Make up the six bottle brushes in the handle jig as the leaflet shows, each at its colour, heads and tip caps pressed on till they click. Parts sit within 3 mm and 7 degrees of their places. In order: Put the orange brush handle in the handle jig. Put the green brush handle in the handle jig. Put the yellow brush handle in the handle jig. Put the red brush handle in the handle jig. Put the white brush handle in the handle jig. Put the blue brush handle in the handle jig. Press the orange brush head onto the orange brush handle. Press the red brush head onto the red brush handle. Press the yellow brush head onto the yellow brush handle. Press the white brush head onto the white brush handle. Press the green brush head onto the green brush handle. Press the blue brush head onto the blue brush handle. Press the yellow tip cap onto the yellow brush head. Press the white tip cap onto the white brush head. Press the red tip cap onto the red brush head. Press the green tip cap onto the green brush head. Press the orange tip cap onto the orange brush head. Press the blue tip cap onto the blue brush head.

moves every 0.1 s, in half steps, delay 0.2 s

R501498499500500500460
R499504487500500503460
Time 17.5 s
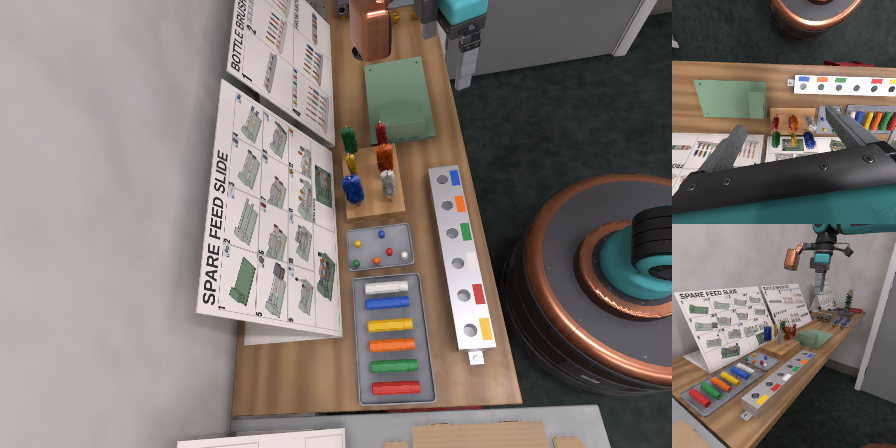C562 R525613371500600500529500404108

R494516469500502506460
R488532441500504511460
R481548414499506516466
R474564393499508521500
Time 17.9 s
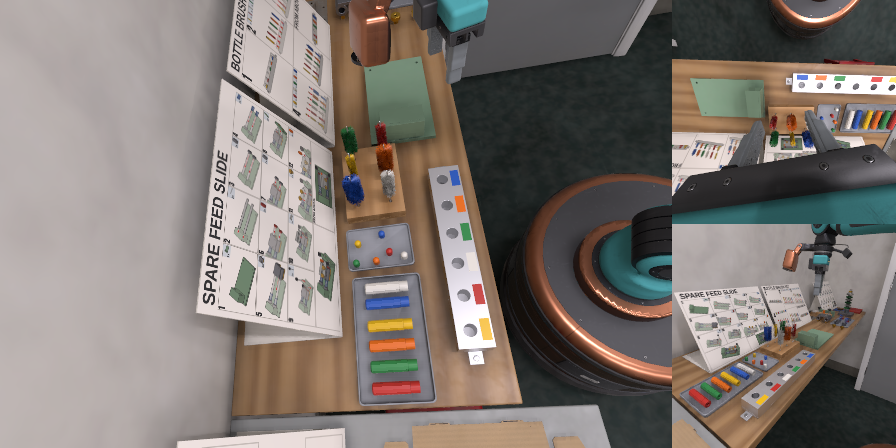C562 R523615367497600500528501404037

R468574376499510524500
R467580366497510525500
R466582362496510527500
R465582359496510527500
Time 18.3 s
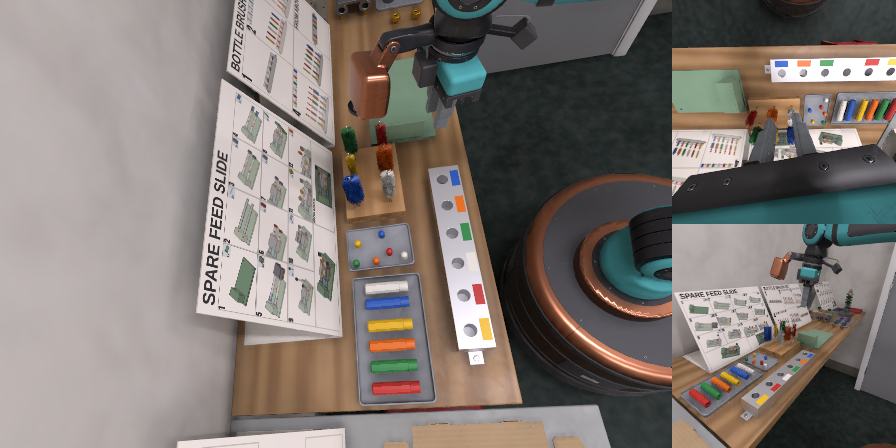C562 R518627348485599500523503403024

R465582359496510527500
R465582359494510528500
R464582360493510527500
R466582362493510527500
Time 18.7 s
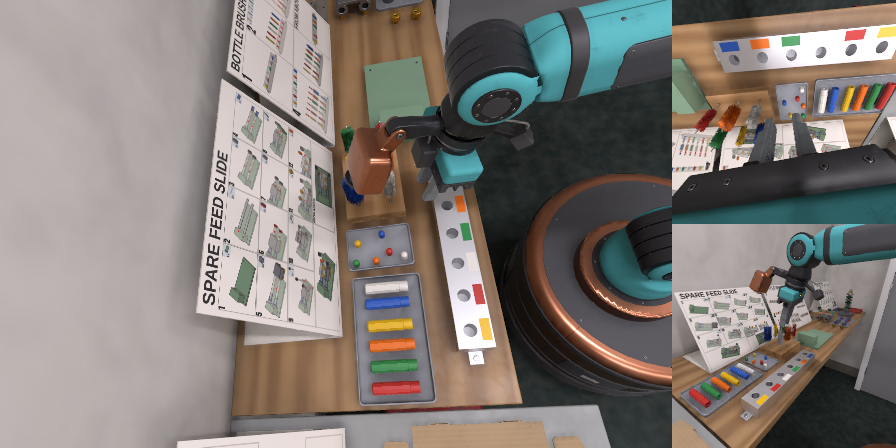C562 R512642324471596500516505401024

R465582359493510527500
R466580362493510527500
R467576366493508527500
R470570377493506524500
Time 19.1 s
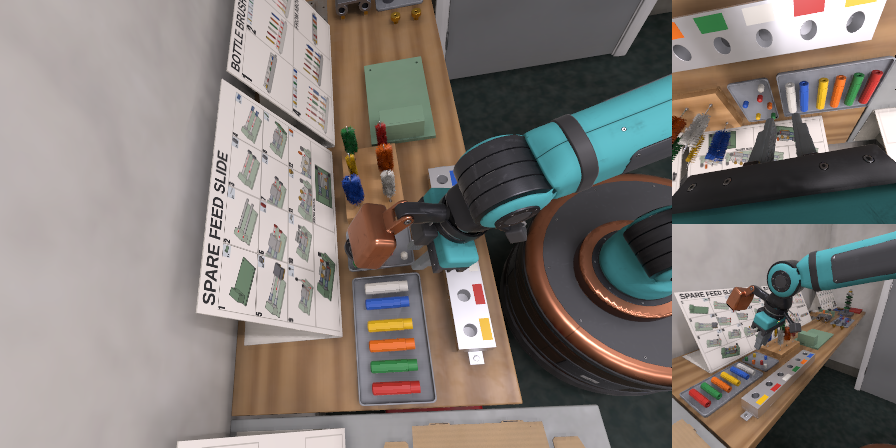C562 R505657298455589499508504400024

R474562393493506521500
R481548414494504517500
R486536435496504513500
R491522458496502507500
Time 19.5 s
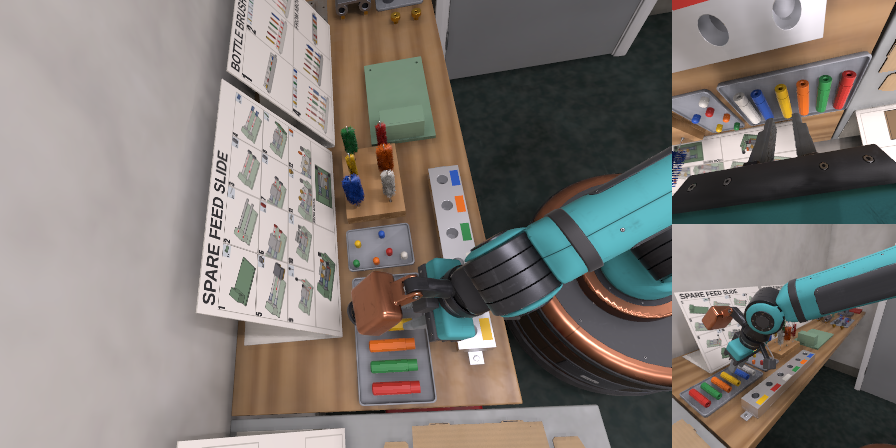C562 R501667282446584499505502400024

hold
hold
hold
hold
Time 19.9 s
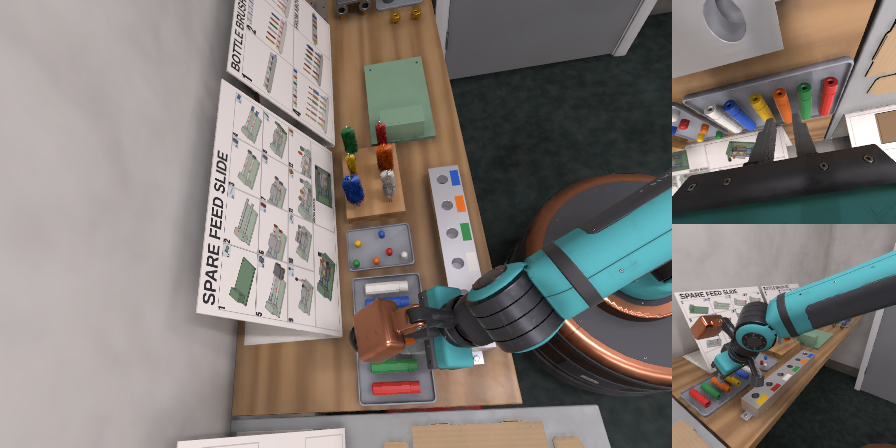C562 R500670276443582498504500400024

R500498500
hold
hold
R501496501
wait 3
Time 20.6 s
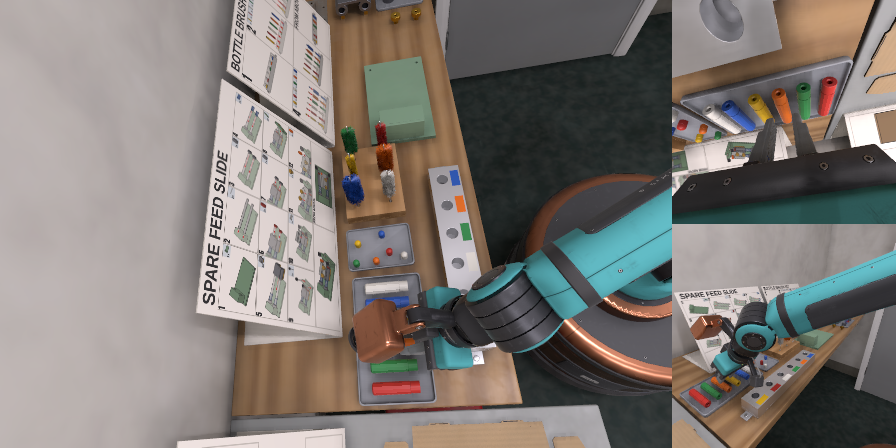C562 R500670276443582498504500400024

R501514499
R501530499501502501500
R499542499
R497540500
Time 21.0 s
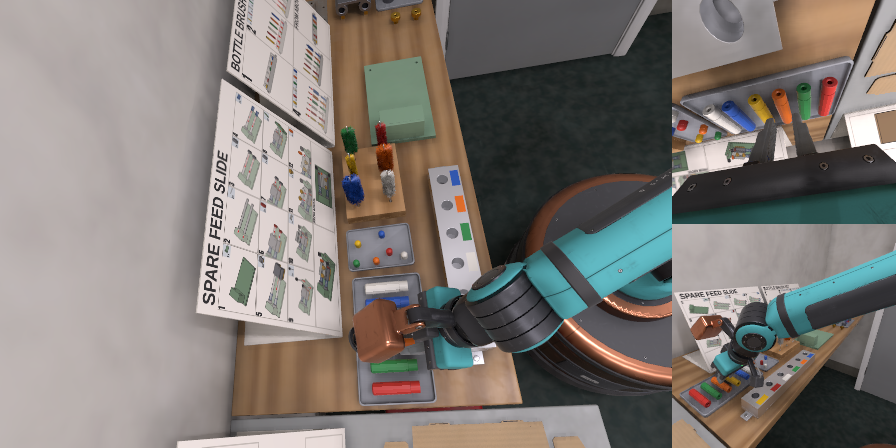C562 R500672276443582498504500400024

R496532501
R497524500
R499514501
hold
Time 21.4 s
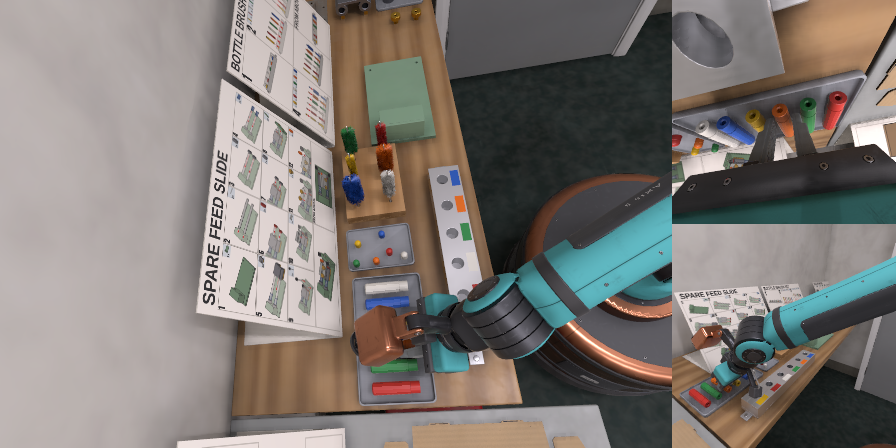C562 R499679276443582499503501400024

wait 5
R503496500
hold
hold
R501498501499500501477
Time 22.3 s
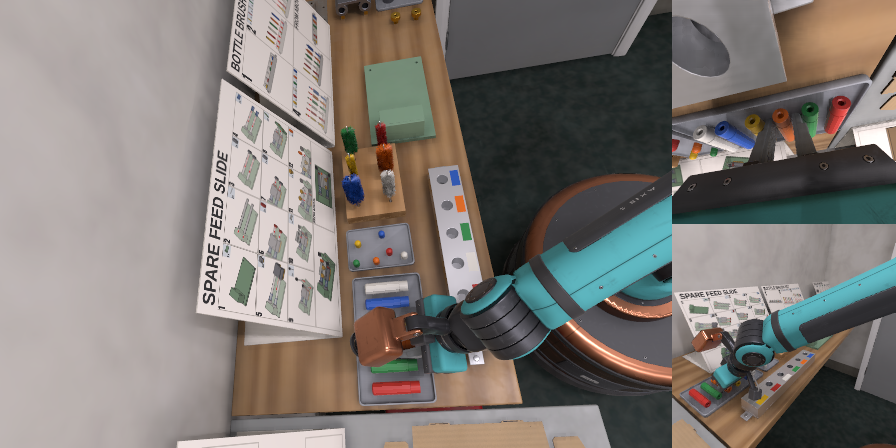C562 R499679276443582499503501400024

hold
hold
hold
R501488501
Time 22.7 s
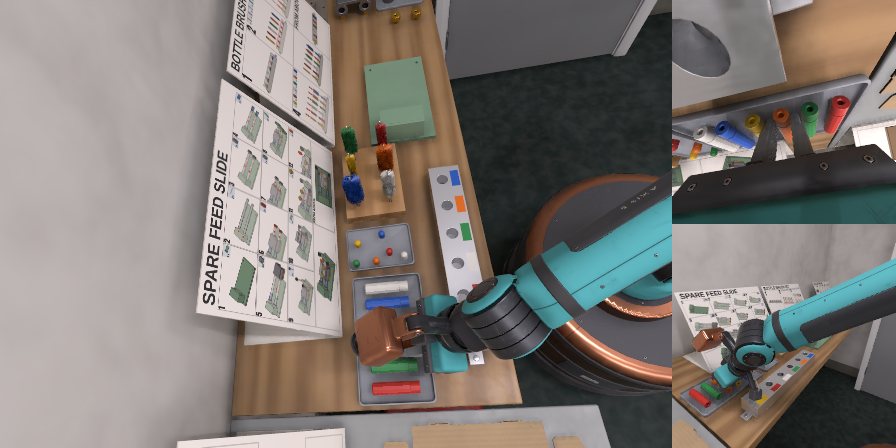C562 R499679276442582498503500400019

R501468501
R501448501
R503440503501498499500
R504444507506494500500
R509452514513488501500
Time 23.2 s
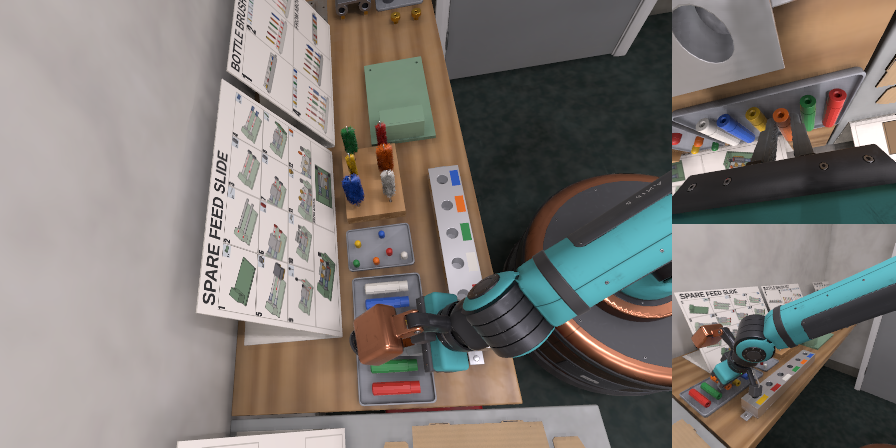C562 R499674276442582498503500400019

R513462527524482501500
R517468537533474501500
R521474549544464498500
R527476564555454498500
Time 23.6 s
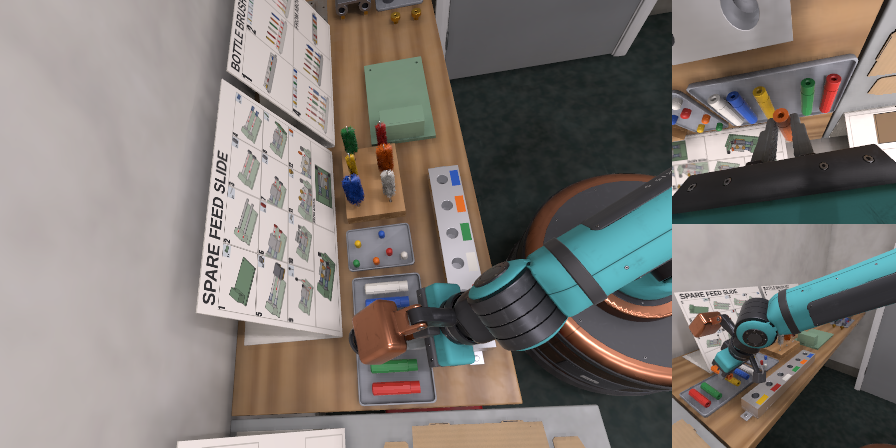C562 R500666279442582501511509401019

R531476573564446496500
R534478579568442494500
R536478580571442491500
R536478580573442488500
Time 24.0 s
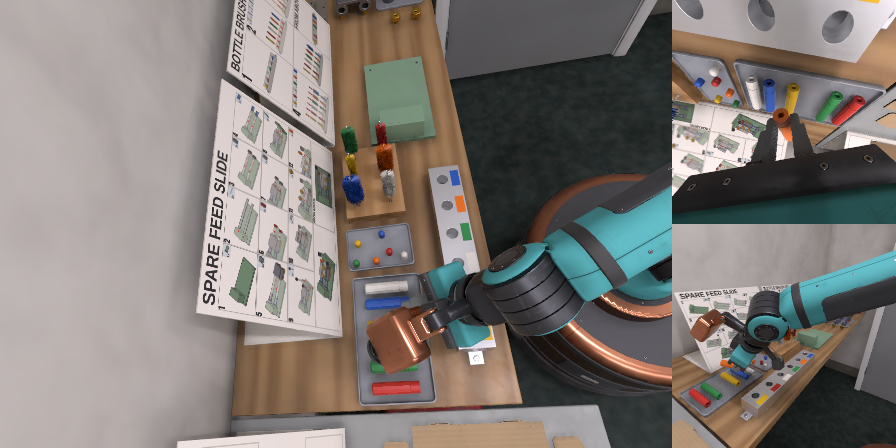C562 R505662291441580513541543420019

R536478580573442486500
R534478582573444483500
R536478583573446480500
R537478582573446477500
